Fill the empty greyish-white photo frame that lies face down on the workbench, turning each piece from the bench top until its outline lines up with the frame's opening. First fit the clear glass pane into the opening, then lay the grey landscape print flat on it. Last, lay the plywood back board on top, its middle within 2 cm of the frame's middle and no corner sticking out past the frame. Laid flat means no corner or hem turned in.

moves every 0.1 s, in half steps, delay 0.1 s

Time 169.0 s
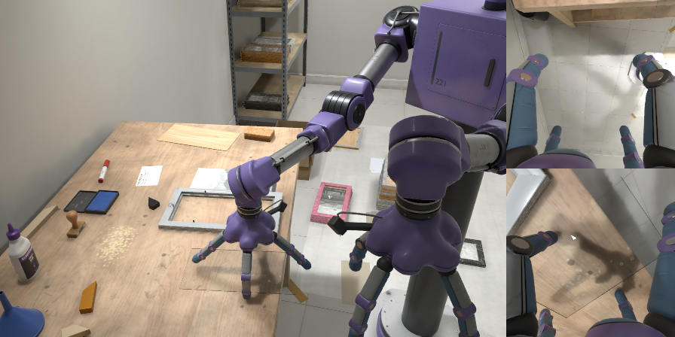C533 R490711458498600500490499401162t500409679i646500657m500590679r357500660 L555643368505600496445506583195t500610679i610500679m500390679r390500679

Rt500507500m500494500r497500497
R500508502t500513500m500488500
Rm500487500
Rm500487500r497500497
Rt500507501m500487501
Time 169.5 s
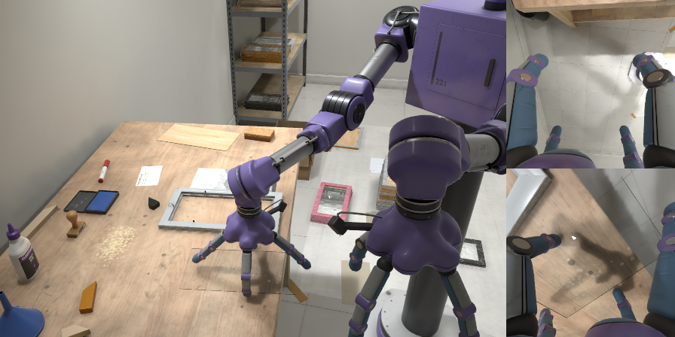C533 R490711458498600500490500401144t500417678i646500657m500581678r357500661 L555643368505600496445506583195t500610679i610500679m500390679r390500679

Rt500506501m500487501
Rt500508500m500487500
Rt500509500m500488500
Rt500510500m499500500
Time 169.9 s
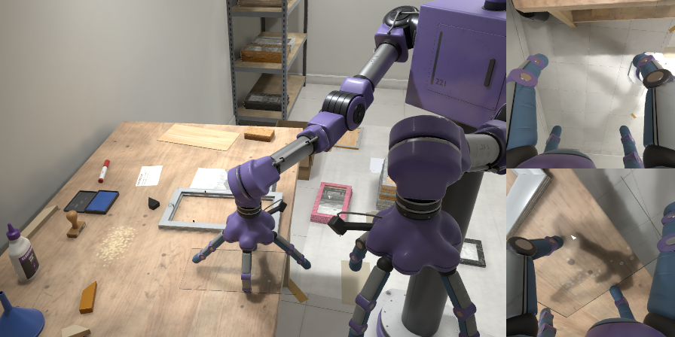C533 R490711458497600499490499401131t500422679i646500657m500573679r358500661 L555643368505600496445506583195t500610679i610500679m500390679r390500679

R502508502t500510500
Rt500512500
Rt500512500
Rt500512500
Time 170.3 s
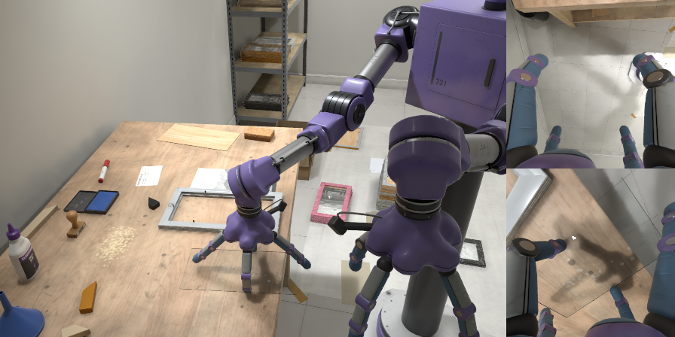C533 R490711458497600500490499401124t500431679i646500657m500574679r358500661 L555643368505600496445506583195t500610679i610500679m500390679r390500679

Rt500507500m500499500
R500506498t500507499i498500502m500488500r498500498
Rt500514498i493500506m500477498r501500501
Rt500521496i492500506m500468495r505500504
Ri492500506r507500505
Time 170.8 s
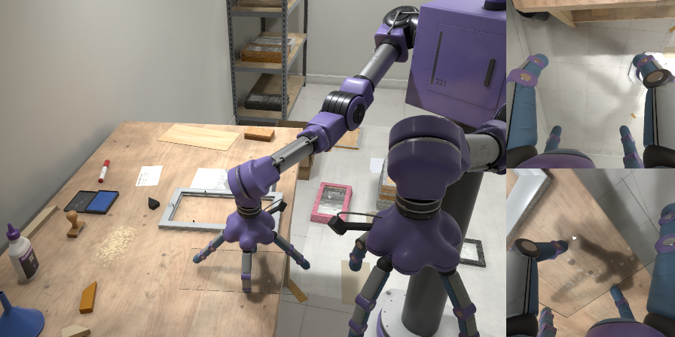C533 R490711458498600500490500401123t500431679i640500662m500574679r360500663 L555643368505600496445506583195t500610679i610500679m500390679r390500679

R500508500i492500506r508500506
Ri492500505r508500506
Ri492500505r508500505
Ri492500505r505500503
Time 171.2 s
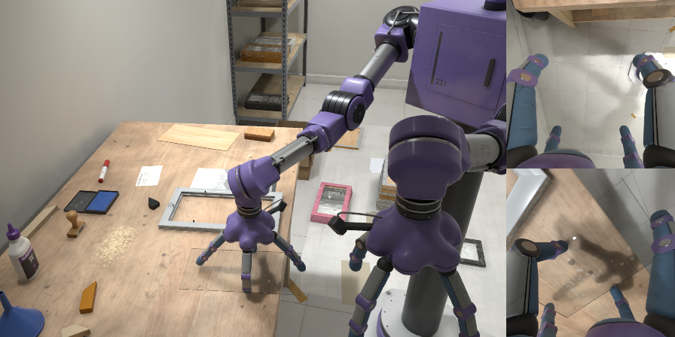C533 R490711458497600500490500401123t500431679i630500669m500574679r370500671 L555643368505600496445506583195t500610679i610500679m500390679r390500679

Ri492500505
Ri492500505r504500502
Rt500521496i491500504
Ri492500504r505500503
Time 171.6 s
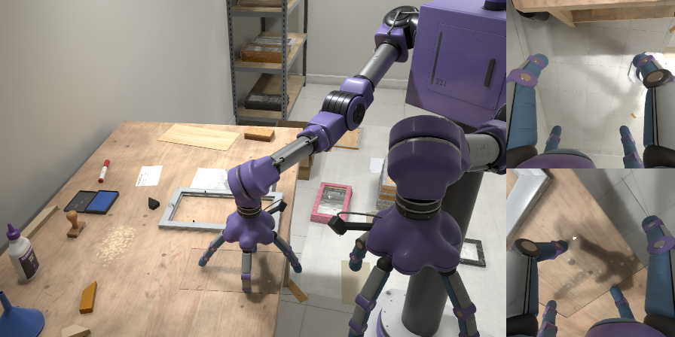C533 R490711458498600500490500401123t500431679i621500675m500574679r376500673 L555643368505600496445506583195t500610679i610500679m500390679r390500679

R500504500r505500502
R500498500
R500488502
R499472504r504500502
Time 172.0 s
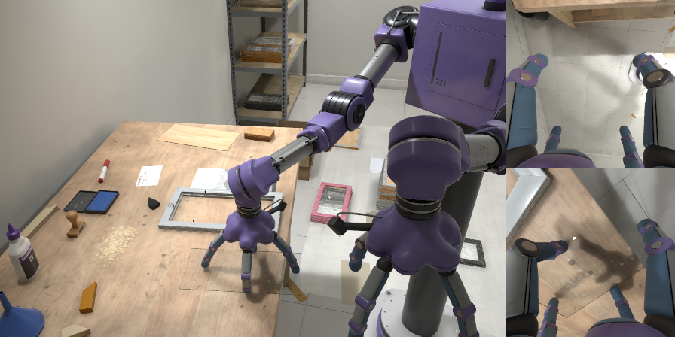C533 R490710458498600500490499401123t500431679i617500677m500574679r381500675 L555643368505600496445506583195t500610679i610500679m500390679r390500679

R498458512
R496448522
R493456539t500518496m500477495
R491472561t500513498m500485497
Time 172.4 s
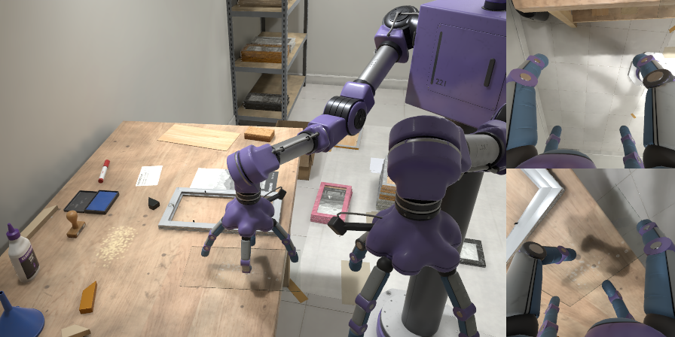C533 R490700463497600499490498401068t500454675i616500677m500542674r384500677 L555643368505600496445506583195t500610679i610500679m500390679r390500679

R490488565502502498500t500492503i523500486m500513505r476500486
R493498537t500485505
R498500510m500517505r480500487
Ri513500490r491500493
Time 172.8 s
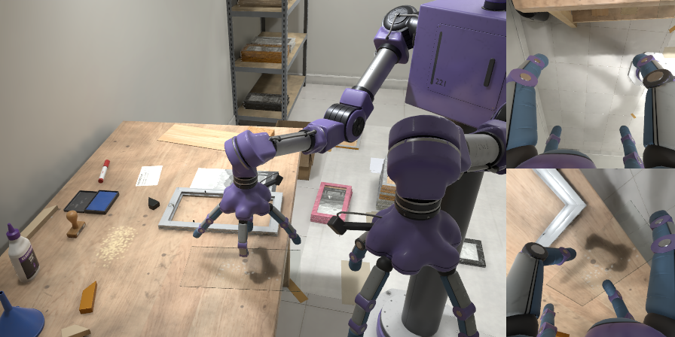C533 R488699471498600499489499401086t500447678i637500665m500553678r362500664 L555643368505600496445506583195t500610679i610500679m500390679r390500679

Ri509500493r494500495
R500500500t500497500m500503500r495500495
R501500496t500485500m500515500
R501502494t500474500m500526500r497500497
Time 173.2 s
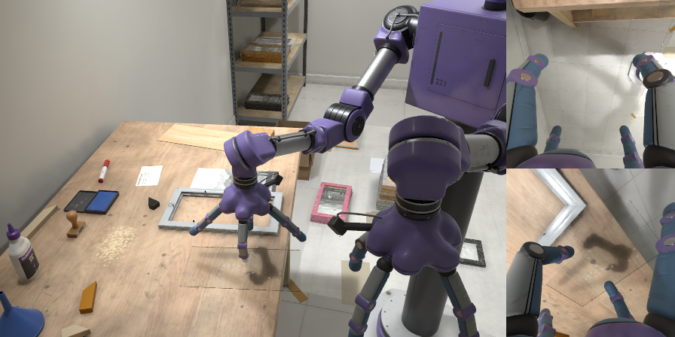C533 R488699471498600500489500401098t500441679i646500658m500558679r358500661 L555643368505600496445506583195t500610679i610500679m500390679r390500679

R502504490t500468500m500532500r497500497
R503508486r497500497
R505508485r497500497
R505508483r497500497
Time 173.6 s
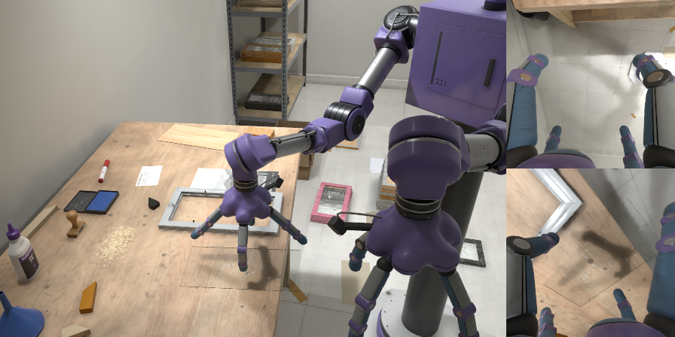C533 R489700468498600500489500401160t500410679i646500658m500589679r360500663 L555643368505600496445506583195t500610679i610500679m500390679r390500679

R503506482500498502500m500502500r497500497
R503506482r494500495
R503508482
R503508484r493500493
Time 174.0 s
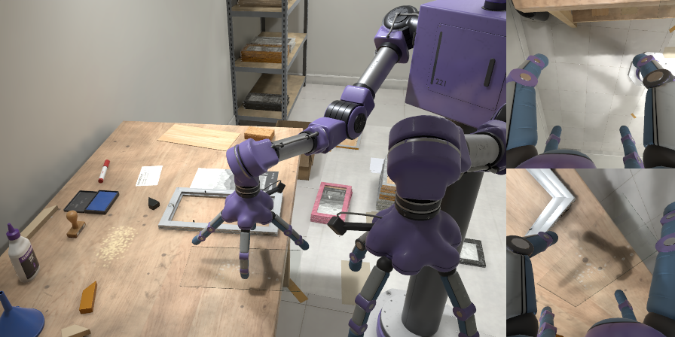C533 R490702465497600500489500401162t500409679i646500658m500591679r357500660 L555643368505600496445506583195t500610679i610500679m500390679r390500679

R503506484r497500497
R503506482r498500498
R503506484
R502506488r495500496
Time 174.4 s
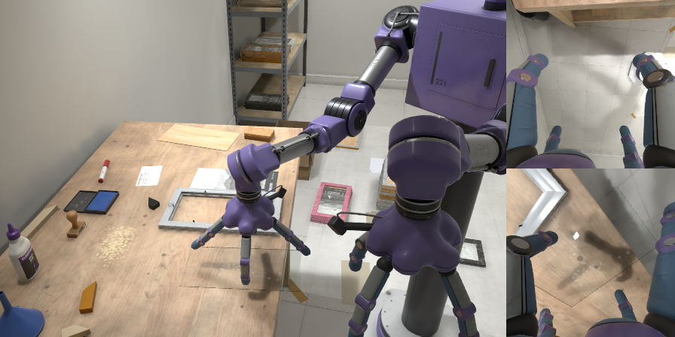C533 R490703461497600500489500401162t500409679i646500658m500591679r357500660 L555643368505600496445506583195t500610679i610500679m500390679r390500679

R501502494
R500500498500498500500r498500498
hold
hold
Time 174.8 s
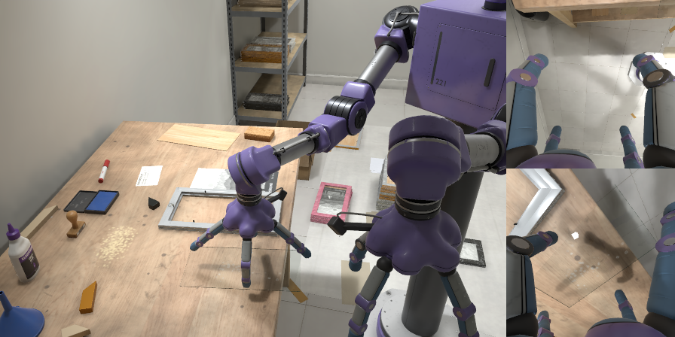C533 R490703461497600500490500400162t500409679i646500658m500591679r354500657 L555643368505600496445506583195t500610679i610500679m500390679r390500679

hold
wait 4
R500514500
R500528500
R500532500
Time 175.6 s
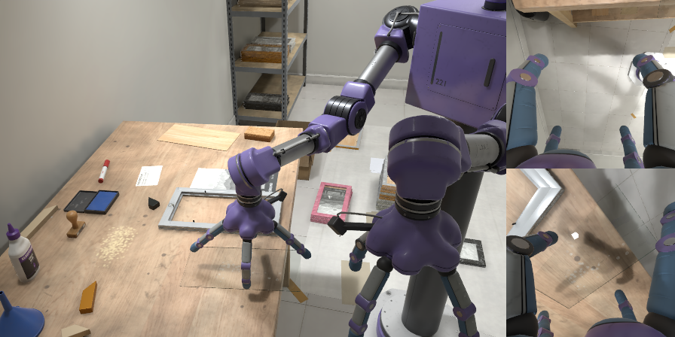C533 R491706461497600500490500400162t500409679i646500658m500591679r354500657 L555643368505600496445506583195t500610679i610500679m500390679r390500679

R498526500
R500520500
R500516500
R500510500
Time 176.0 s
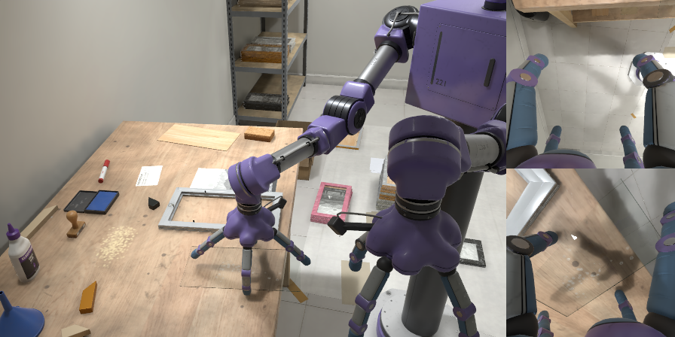C533 R490711461497600500490500400162t500409679i646500658m500591679r354500657 L555643368505600496445506583195t500610679i610500679m500390679r390500679

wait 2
Rt500506500m499494500
R500504500t500512500m499488500
Rt500512500
R502506500t500509500m500487500
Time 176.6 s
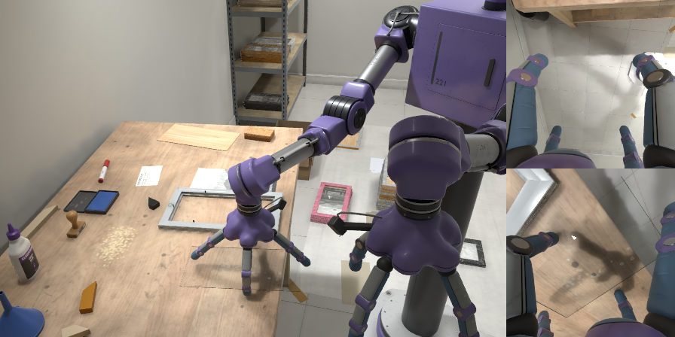C533 R490711460497600500490499400150t500416679i646500658m500585679r354500657 L555643368505600496445506583195t500610679i610500679m500390679r390500679

Rt500506500m500487500
R502508502t500505500m500487500
Rt500507500m500487500
Rt500509501m500487501
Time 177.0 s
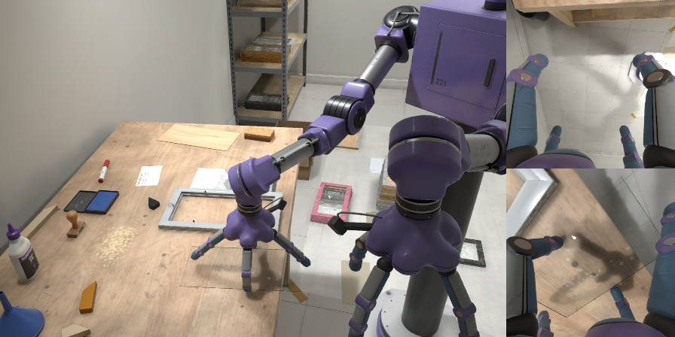C533 R490711460497600500490499400133t500421678i646500658m500574678r354500657 L555643368505600496445506583195t500610679i610500679m500390679r390500679

Rt500510501m500499501
Rt500512500
R502508502t500511500
Rt500512500
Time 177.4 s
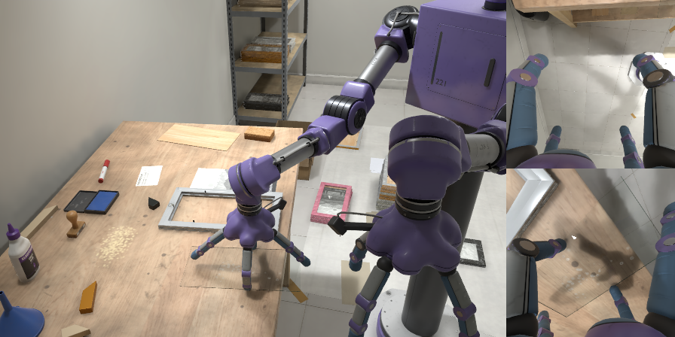C533 R490711460497600500490499400124t500430679i646500658m500573679r354500657 L555643368505600496445506583195t500610679i610500679m500390679r390500679

Rt500504500i499500501m500494500r501500501
Rt500511498i495500504m500482498r506500505
Rt500518496i493500506m500470495r507500506
R502506500t500520496i492500506m500468495r508500506
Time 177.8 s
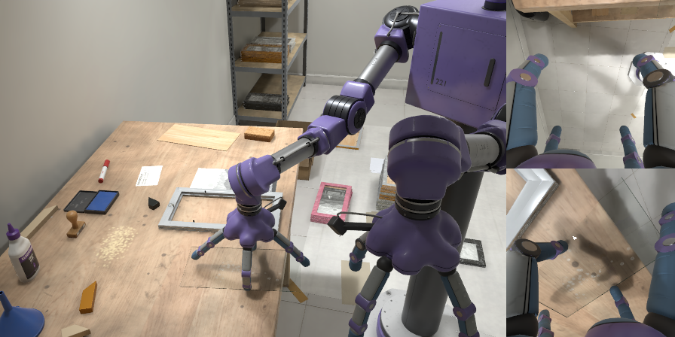C533 R490711460497600500490499400123t500431679i642500661m500574679r358500661 L555643368505600496445506583195t500610679i610500679m500390679r390500679

Ri492500506r508500506
Ri492500506r508500506
R502508500i492500505r508500505
Ri492500505r508500505
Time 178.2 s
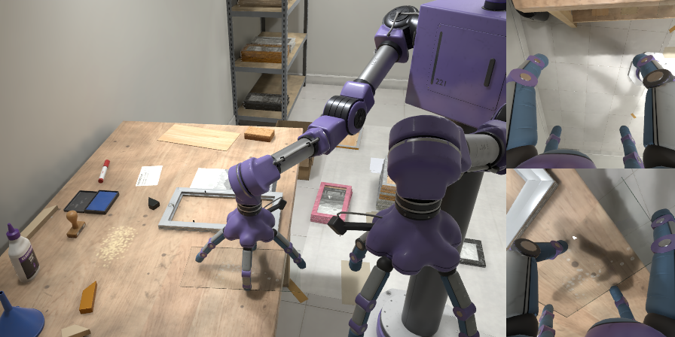C533 R490711460497600500490499400123t500431679i632500668m500574679r368500668 L555643368505600496445506583195t500610679i610500679m500390679r390500679

Ri492500505r508500505
Ri492500505r508500505
Ri491500505r509500505
hold
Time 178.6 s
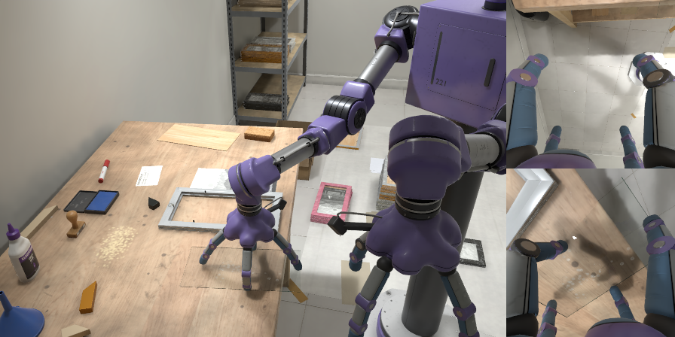C533 R490711460497600500490499400123t500431679i622500674m500573679r378500674 L555643368505600496445506583195t500610679i610500679m500390679r390500679

Ri495500502r506500503
hold
R502504502i496500502r503500501
R502498502
